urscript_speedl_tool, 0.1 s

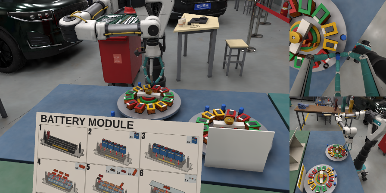R 21 513 1049, -1 100 0, 17 0 99, 20, tips 0 -16 198, 14 7 199, -15 8 199. Base. Camera 573, -2 49 87, 100 4 0

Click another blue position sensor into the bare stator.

speedl(in_tool([0.000, -0.001, -0.043, 0.00, 0.00, 0.00]), a=5)
rq_move(222)
set_thumb([0.000, 0.000, 0.000])
set_index([0.000, 0.000, 0.000])
set_middle([0.000, 0.000, 0.000])
set_base([0.000, 0.000, 0.00])
